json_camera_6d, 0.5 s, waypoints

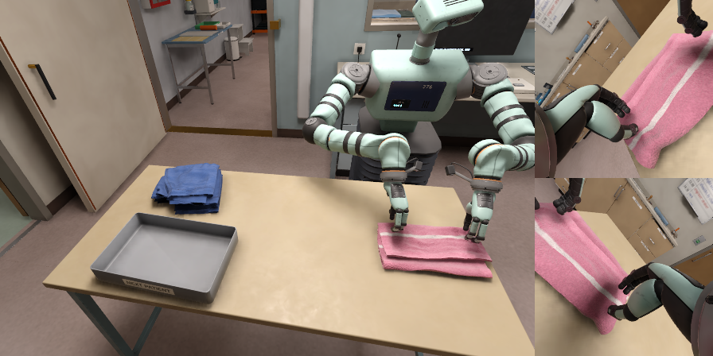R 353 123 799, 4 82 57, -8 58 -81, 32, tips 13 17 104, 18 62 105, 4 62 105. L 529 143 758, 4 81 58, 30 -56 77, 23, tips 14 -23 103, 18 -57 105, 3 -59 105. Base. Camera 653, -5 -80 -60
{"right": {"position": [0.353, 0.123, 0.799], "rotation": [0.995, 0.013, -0.094, -0.084, 0.576, -0.813], "gripper": 0.032, "thumb": [0.013, 0.017, 0.104], "index": [0.018, 0.062, 0.105], "middle": [0.004, 0.062, 0.105]}, "left": {"position": [0.529, 0.143, 0.758], "rotation": [-0.955, -0.144, 0.260, 0.295, -0.564, 0.771], "gripper": 0.023, "thumb": [0.014, -0.023, 0.103], "index": [0.018, -0.057, 0.105], "middle": [0.003, -0.059, 0.105]}, "base": [0.000, 0.000, 0.000]}

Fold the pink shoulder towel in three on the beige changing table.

{"right": {"position": [0.353, 0.123, 0.799], "rotation": [0.995, 0.013, -0.094, -0.084, 0.576, -0.813], "gripper": 0.032, "thumb": [0.013, 0.017, 0.104], "index": [0.018, 0.062, 0.105], "middle": [0.004, 0.062, 0.105]}, "left": {"position": [0.531, 0.180, 0.724], "rotation": [-0.960, -0.133, 0.247, 0.277, -0.588, 0.760], "gripper": 0.029, "thumb": [0.013, -0.018, 0.104], "index": [0.018, -0.060, 0.105], "middle": [0.003, -0.060, 0.106]}, "base": [0.000, 0.000, 0.000]}
